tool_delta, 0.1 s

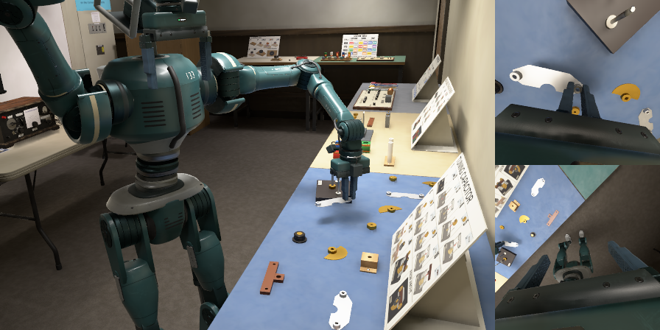R -134 121 847, 0 100 0, -76 0 -65, 110. L 292 562 1249, 0 100 -1, 95 1 32, 15. Base. Camera 631, -1 34 94, 100 4 0

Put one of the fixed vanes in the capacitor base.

R500500500 L518507487500500540486 B500500500
